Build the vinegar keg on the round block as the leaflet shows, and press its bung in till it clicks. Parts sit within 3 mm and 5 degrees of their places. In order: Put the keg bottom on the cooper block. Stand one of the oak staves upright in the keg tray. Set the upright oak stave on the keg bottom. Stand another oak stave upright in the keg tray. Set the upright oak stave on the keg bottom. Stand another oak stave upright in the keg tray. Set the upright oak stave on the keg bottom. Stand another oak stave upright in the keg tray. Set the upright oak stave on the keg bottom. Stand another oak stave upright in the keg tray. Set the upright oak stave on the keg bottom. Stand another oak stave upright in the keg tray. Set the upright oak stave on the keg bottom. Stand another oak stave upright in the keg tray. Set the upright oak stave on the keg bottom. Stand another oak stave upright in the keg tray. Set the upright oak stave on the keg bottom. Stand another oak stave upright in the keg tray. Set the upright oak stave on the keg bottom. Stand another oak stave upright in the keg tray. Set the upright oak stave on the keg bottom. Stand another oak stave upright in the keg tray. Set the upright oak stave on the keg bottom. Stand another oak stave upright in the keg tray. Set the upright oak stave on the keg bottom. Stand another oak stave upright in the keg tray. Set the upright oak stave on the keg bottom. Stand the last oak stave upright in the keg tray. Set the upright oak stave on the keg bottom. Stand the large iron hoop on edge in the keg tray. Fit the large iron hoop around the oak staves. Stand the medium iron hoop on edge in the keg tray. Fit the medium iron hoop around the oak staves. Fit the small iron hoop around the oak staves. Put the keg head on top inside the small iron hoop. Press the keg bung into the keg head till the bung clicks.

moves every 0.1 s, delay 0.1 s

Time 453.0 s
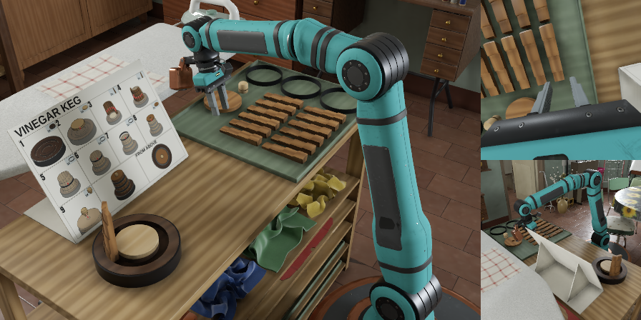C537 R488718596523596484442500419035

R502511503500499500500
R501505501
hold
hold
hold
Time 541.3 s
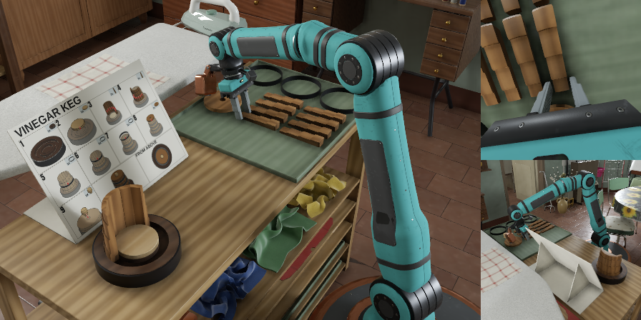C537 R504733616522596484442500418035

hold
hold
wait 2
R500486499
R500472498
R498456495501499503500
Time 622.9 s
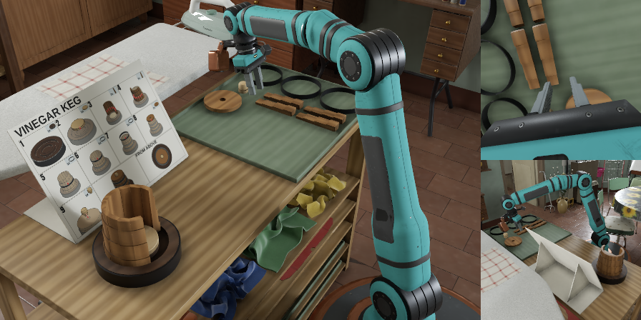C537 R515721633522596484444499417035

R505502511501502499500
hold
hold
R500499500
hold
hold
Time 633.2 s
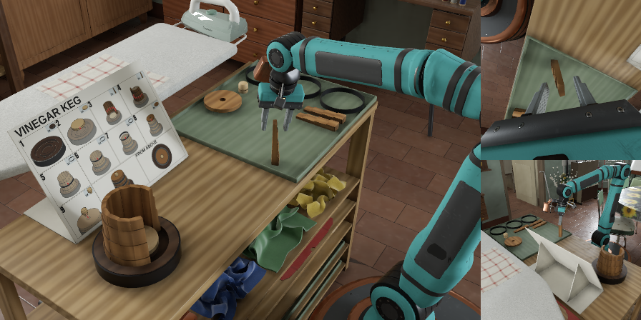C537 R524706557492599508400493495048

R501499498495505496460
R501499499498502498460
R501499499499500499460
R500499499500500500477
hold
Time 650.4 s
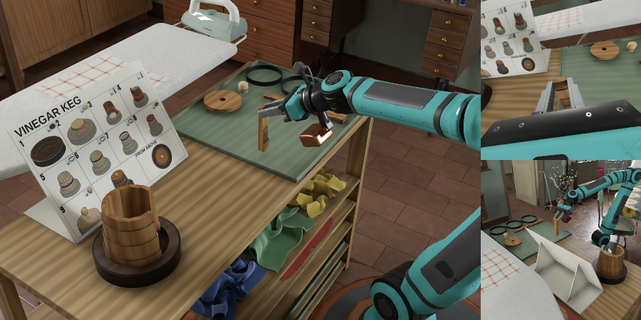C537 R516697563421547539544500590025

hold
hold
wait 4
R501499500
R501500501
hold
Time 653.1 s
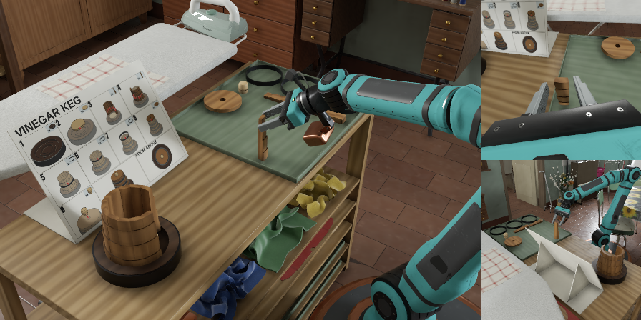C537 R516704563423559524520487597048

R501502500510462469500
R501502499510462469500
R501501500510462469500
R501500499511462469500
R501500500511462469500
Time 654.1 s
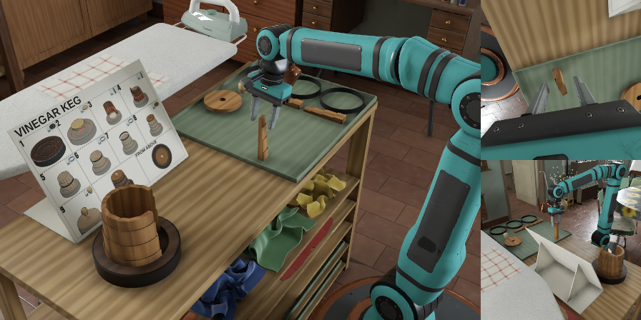C537 R516705563489599497418493556048

R500499500503489491500
R500499499501495496460
R501499499501498499460
R501499499500500500464
hold
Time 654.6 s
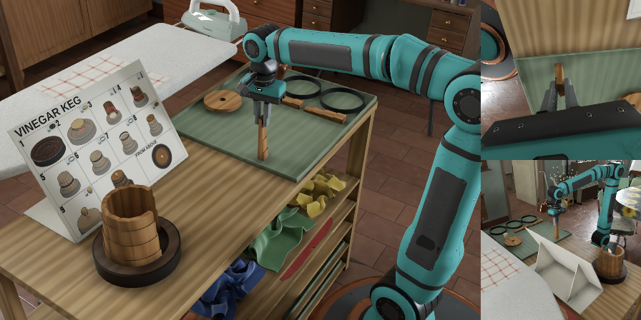C537 R516705563500600500410500545011

hold
R501499500500500500500
hold
hold
R500499499
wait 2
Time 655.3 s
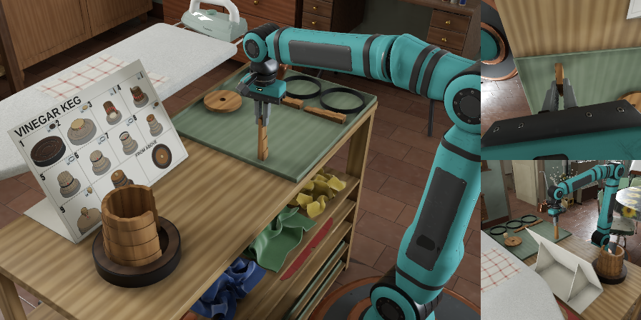C537 R516705563500600500411500545010

hold
R501487499
R501473499
R499455496
R495446490
R485452475500499500500
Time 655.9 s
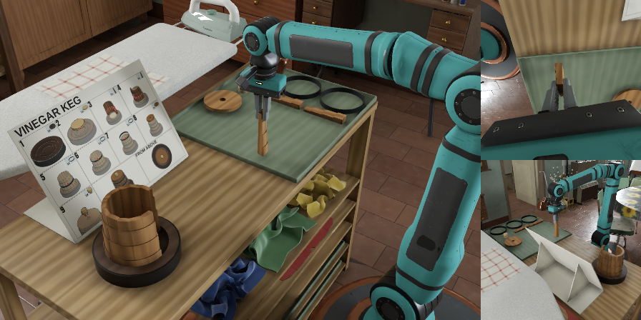C537 R516699563500600500411500545010

R476465459500498500500
R468482447500497500500
R464492441500496500500
R463498439499496500500
R463500438
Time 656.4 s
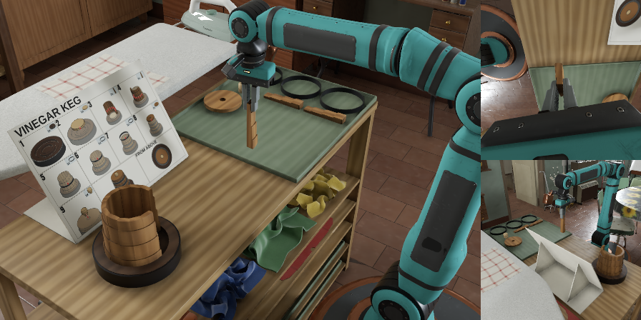C537 R506686548500600501409500542010

R463500438499497501500
R463500438499497501500
R462500438499496501500
R462501438
R462501438499497500500
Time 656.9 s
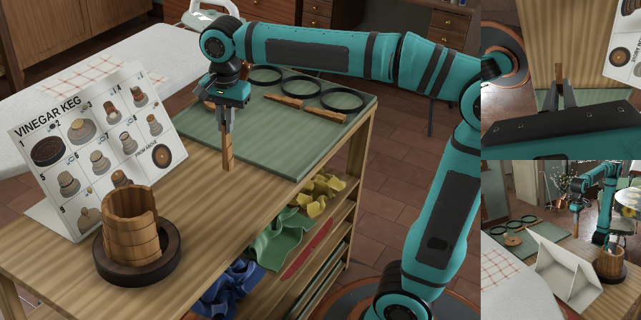C537 R491686523500600501408500538010

R462501438499497500500
R463500438499496501500
R463500438499496501500
R463500438
R463500440499497500500
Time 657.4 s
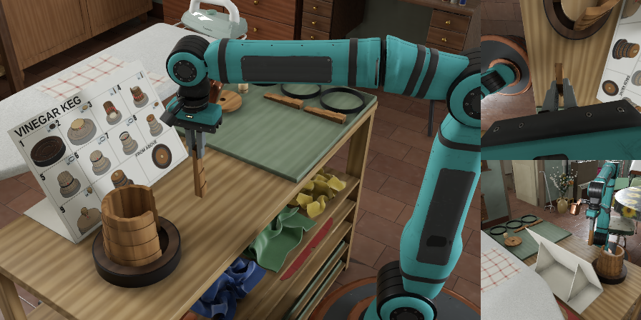C537 R475686499500600501406500534010

R466503445499497500500
R471505451
R477509460
R482511468
R486514475
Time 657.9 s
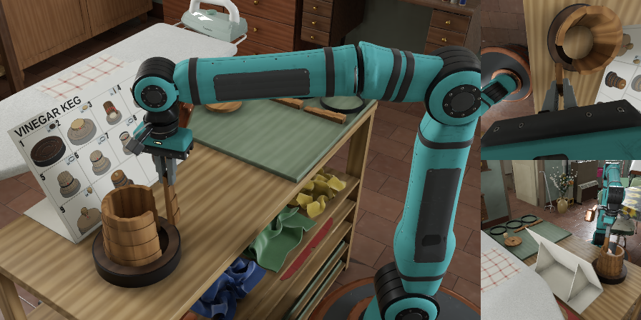C537 R461688477500600500405500531010

R490514479
R494510486500499500500
hold
R500501498
hold
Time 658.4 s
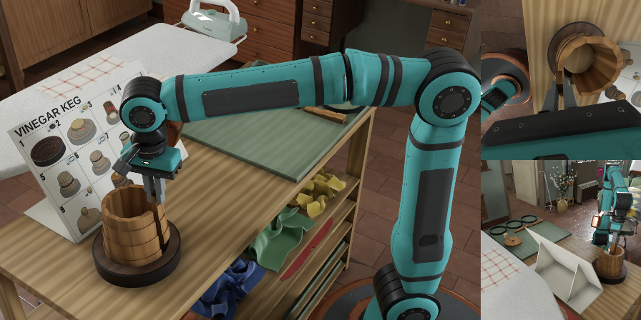C537 R457693470500600500405500530010

hold
hold
hold
hold
R502498501
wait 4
R501500499
R500502498
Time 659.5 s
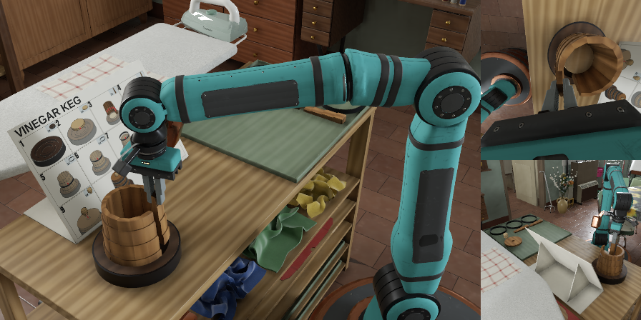C537 R457693470500600500405500530010

R500504498
R500505498
R500505497500500501500
R499505497
R499505497
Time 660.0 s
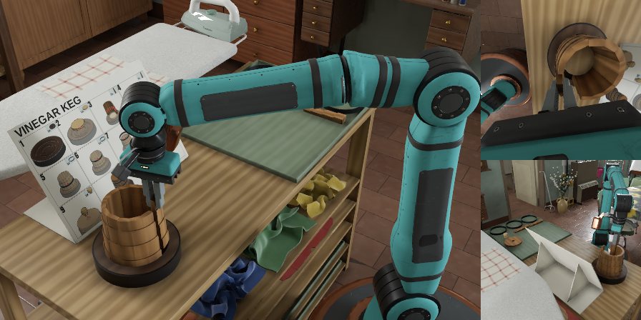C537 R456695469500600500405500530010

R499506498
R500506498499500500500
R501506498
R501506499
R501506500
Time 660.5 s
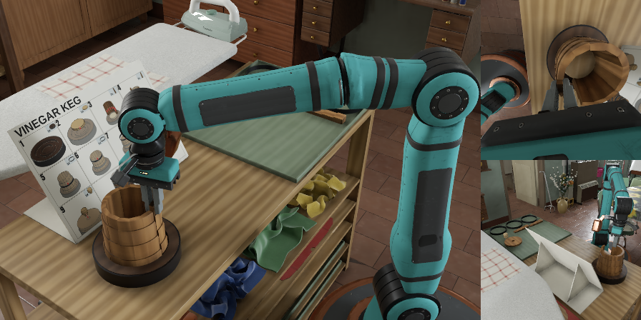C537 R456698468500600500405500530010

R501506500
R501506500
R501506500
R501505500
hold
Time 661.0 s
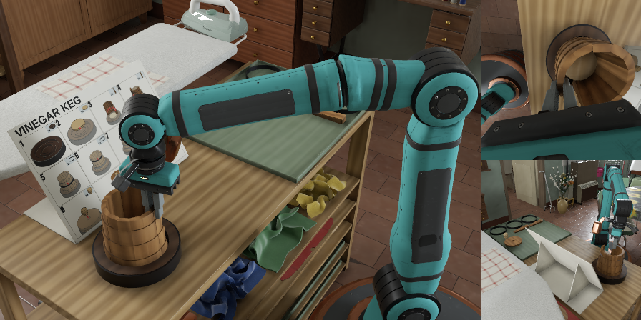C537 R455701468500600499405500530010

R501499500
hold
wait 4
R502499500500500500515
R502499500500500500511
hold
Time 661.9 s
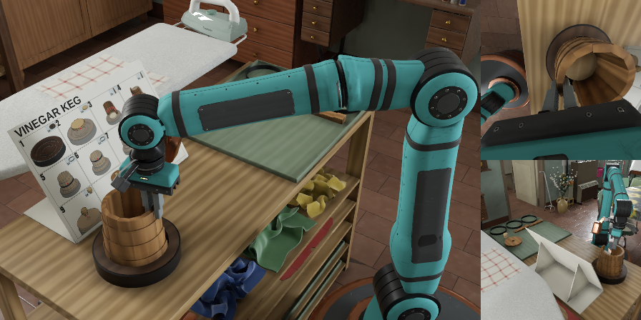C537 R455701468500600500405500530013

hold
hold
hold
R501485500
R502473502
R505463510500503500500
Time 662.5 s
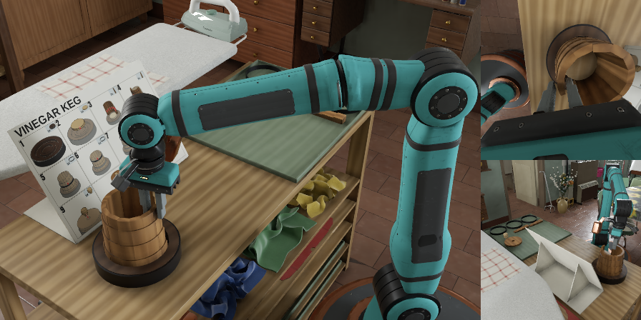C537 R456699468500600500405501530021

R509463522501506499500
R516477541501512497500
R522493558502517495514
R527507570502520494500
R529512576503522494500
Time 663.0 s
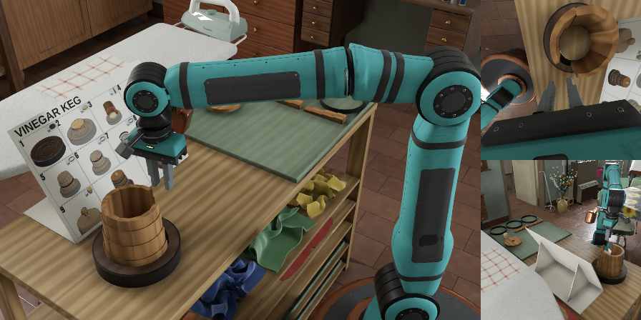C537 R461690481504600500410503543033

R531513578503522493500
R531513578503523493500
R531514578503522493500
R530514578503523493500
R531514578503522493500
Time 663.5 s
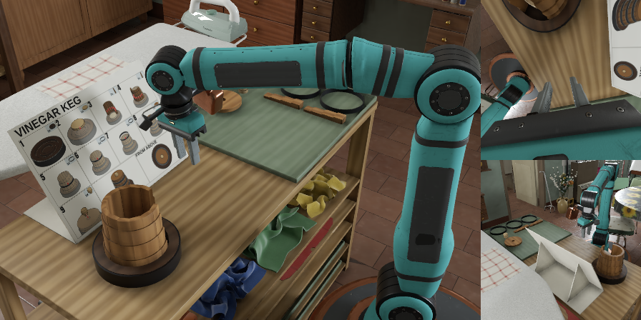C537 R472696512513599500428509568035

R531514578503523493500
R531514578503523493500
R530515578503523493500
R530515578503522493500
R530514577504522493500
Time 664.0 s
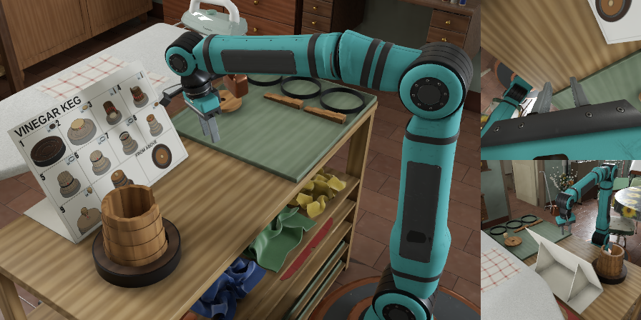C537 R484702543522598497454513588035

R530514577504522493500
R530514577503522493500
R529514578503522493500
R529514578503523493500
R529514577503523493500
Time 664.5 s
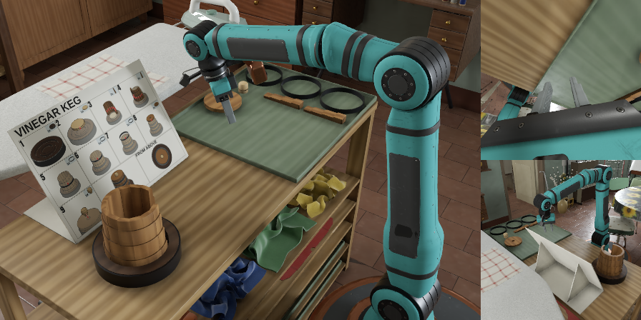C537 R496707574529595492484513598035

R529514576503523493500
R529514576503522493500
R529515576503522493500
R529515577503522493500
R529515577503522493500
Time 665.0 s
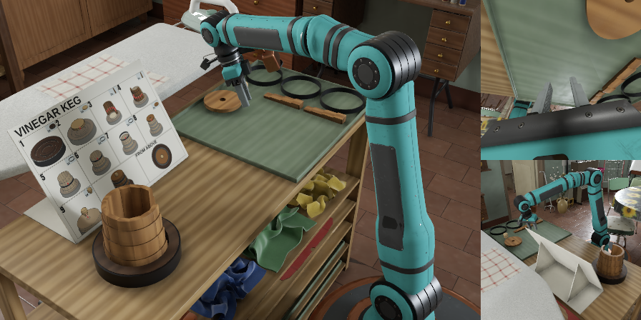C537 R508713605534593485517510598035

R529514577503522492500
R528514575503522493500
R526513570503521493500
R523512562503518494500
R518508547502514495500
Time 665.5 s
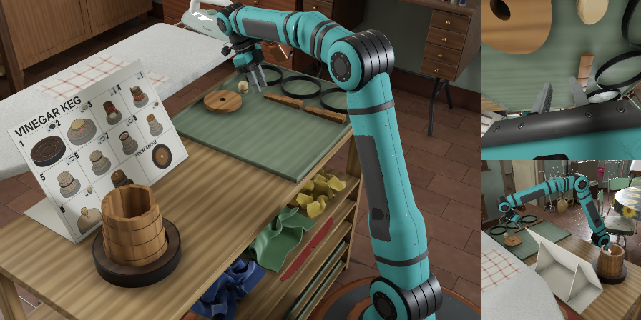C537 R519719635537590477547504588035

R513505533502510497500
R508502519501506498500
R505501510
R502500505
hold
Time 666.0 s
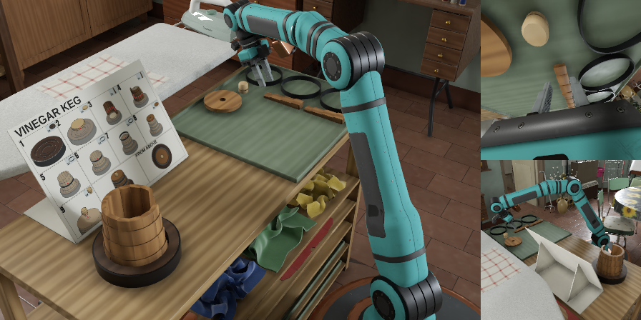C537 R524722647538589473557500582035

R501499500500501500500
hold
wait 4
R500498498
R499498497
hold
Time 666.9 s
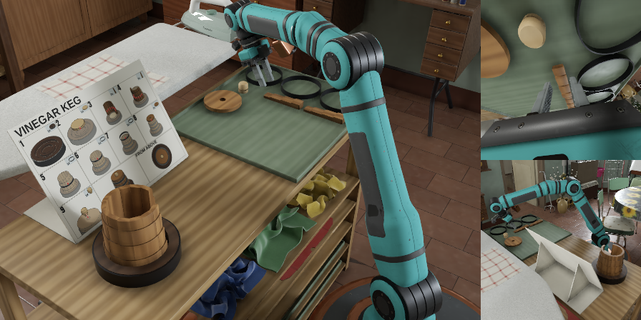C537 R524722648537589473558500582035

hold
hold
hold
R502506497501499500500
R505513495
R506519494
